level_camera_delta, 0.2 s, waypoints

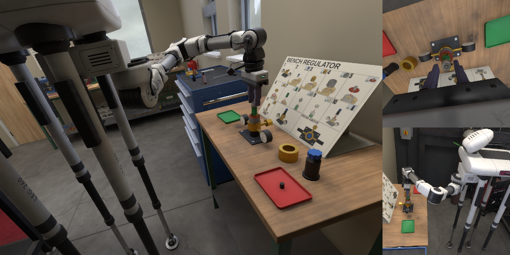R 205 271 668, 0 100 0, -22 0 98, 35. Base. Camera 1282, -8 46 89, 99 17 0

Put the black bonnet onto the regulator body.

R504484489500500500520 B500500500
